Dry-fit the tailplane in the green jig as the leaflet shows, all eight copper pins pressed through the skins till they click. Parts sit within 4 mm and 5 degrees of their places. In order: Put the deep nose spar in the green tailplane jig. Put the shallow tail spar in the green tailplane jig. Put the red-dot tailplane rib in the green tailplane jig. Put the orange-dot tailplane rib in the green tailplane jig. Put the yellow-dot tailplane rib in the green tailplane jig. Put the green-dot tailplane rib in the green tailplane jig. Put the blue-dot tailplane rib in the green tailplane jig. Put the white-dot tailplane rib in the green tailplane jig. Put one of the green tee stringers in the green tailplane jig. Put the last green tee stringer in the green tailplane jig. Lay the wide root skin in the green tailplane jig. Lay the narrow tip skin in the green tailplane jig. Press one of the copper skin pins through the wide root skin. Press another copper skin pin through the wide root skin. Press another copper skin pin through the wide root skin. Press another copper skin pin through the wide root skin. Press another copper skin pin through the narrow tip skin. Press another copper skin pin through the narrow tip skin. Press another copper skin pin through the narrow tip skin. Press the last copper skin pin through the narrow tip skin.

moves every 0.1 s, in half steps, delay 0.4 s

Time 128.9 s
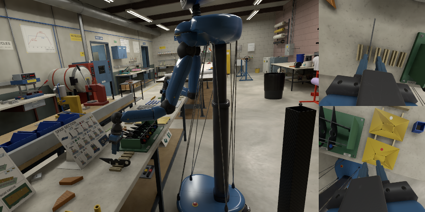C514 R495607709466594494483500599026e565581658 L417636522480598505526500596027e505574540

L498540496
L500526500
L500512500
hold
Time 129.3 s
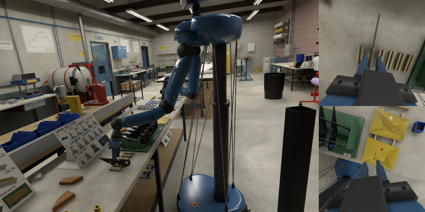C514 R495607709466594494483500599026e565581658 L416647520480598506527500596027e503573539

hold
hold
hold
L500500500500500500473
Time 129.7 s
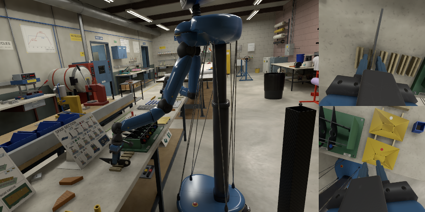C514 R495607709466594494483500599026e565581658 L416652520480598505526500596027e501572538

hold
hold
hold
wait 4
L500494500
